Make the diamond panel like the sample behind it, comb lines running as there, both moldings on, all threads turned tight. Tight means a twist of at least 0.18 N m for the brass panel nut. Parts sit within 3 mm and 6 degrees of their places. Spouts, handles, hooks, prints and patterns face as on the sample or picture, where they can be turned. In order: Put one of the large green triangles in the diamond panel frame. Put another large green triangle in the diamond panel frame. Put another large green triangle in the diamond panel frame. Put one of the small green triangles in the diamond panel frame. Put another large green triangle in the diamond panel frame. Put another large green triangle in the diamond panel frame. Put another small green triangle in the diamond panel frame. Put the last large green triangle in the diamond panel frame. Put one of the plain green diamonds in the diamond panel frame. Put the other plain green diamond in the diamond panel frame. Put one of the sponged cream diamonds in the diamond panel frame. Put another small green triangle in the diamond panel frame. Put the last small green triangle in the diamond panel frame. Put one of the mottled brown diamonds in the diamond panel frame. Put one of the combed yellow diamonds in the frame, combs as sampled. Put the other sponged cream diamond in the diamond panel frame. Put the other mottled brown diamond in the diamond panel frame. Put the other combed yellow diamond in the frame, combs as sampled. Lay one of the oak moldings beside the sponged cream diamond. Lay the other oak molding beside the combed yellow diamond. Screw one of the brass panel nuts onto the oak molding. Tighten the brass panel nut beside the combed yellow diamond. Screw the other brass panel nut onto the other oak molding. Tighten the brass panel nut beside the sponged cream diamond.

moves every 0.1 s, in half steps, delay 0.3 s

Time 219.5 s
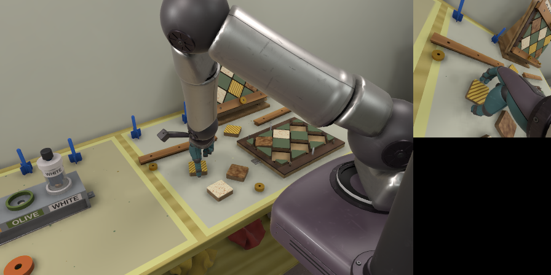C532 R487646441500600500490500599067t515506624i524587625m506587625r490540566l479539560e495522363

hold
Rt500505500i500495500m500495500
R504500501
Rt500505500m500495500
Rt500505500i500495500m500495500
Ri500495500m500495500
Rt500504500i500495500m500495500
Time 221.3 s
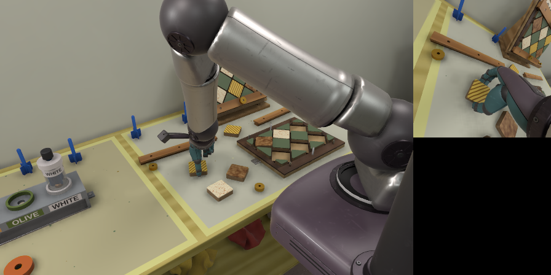C532 R487645441500600500489500599051t515513625i523579625m506579625r491540560l479539555e496521364

R595452525498458499500e605414609
R620464533498450499500m500494499r499501499l500501498e632422639
R635478535500444500500e648438647
R637486533501440503500e654458642
R641492535499438502500r500501499e656476627
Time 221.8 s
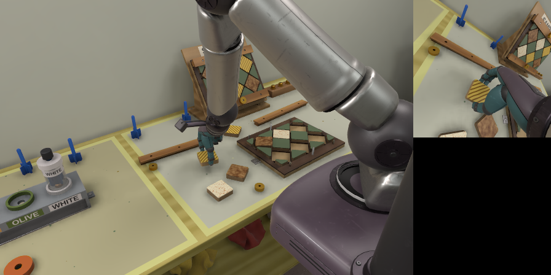C532 R500636445501600500466500594051t515513625i523579625m506579625r490541557l479541552e512506379

R645496536499438502500e650492610
R649498538499438502500e634506590
R651500537500438500500
R650502534498438499500
R646502533498440499500
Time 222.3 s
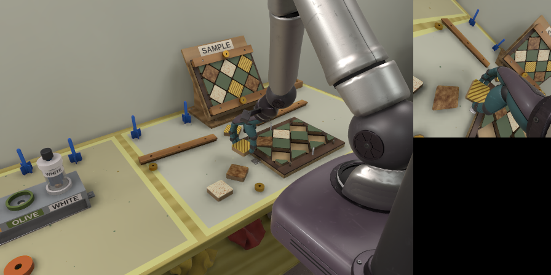C532 R529635452500600501429499571051t515513625i523579625m506579625r490542556l478541551e543501404

R639502530498444499500
R625504526498450499500
R603504522498458499500
R581506517498468499500
R558508512500478500500
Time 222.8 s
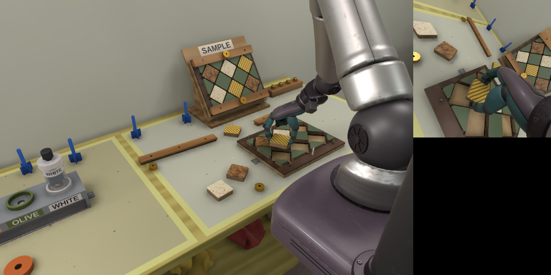C532 R559635459500600501407499536051t515513625i523579625m506579625r490542556l478541551e560508417

R536512506500488500500
R518516503
R508514501
hold
hold
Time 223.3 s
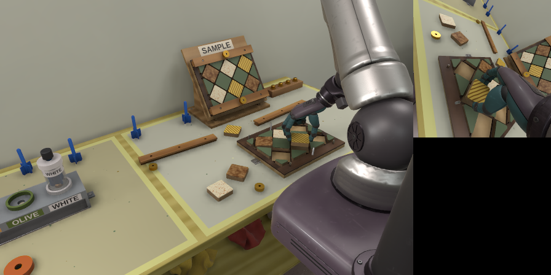C532 R571637462500600500402500520051t515513625i523579625m506579625r490542556l478541551e565514423

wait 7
R499500497
hold
hold
R499500497
R499502497
R499506497
R501510498
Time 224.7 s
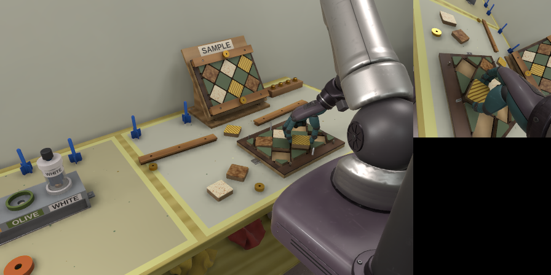C532 R571639462500600500402500520051t515513625i523579625m506579625r490542556l478541551e565515423

R501510498
R501508498
hold
hold
Rt500510499i500496500m500495499r500501500
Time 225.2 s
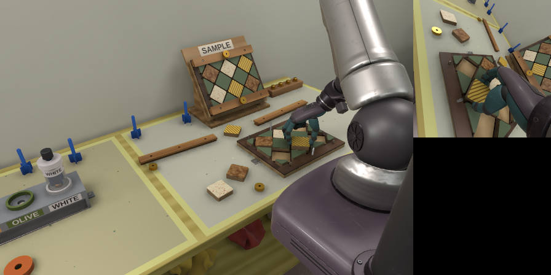C532 R571640462500600500402500520051t515513625i523579625m506579625r490542556l478541551e566516424

R501500498t500503500i500499500m500498500r500501500
R501498498t500499500i500501500m500501500r500499500
Rt500497500i500503500m500503500r500499500
R501490498t500495500i500505500m500505500
R495480496500502500500t500493500i500507500m500509500r500499504l500500503
R477472482500508500500t500496500m500506500l500499503
